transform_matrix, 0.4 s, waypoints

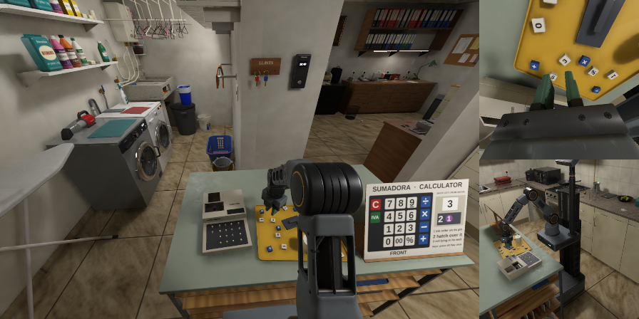R 505 -28 85, 0 1 -100, -81 -59 0, 22. Base. Camera 28 159 702, 82 -7 -57, -9 -100 0
matrix: 0.586 -0.810 -0.002 0.505 -0.810 -0.586 0.009 -0.028 -0.008 -0.003 -1.000 0.085; gripper: 0.022
base: 0.000 0.000 0.000

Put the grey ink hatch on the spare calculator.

matrix: 0.276 -0.961 -0.007 0.484 -0.961 -0.276 0.001 -0.121 -0.003 0.007 -1.000 0.055
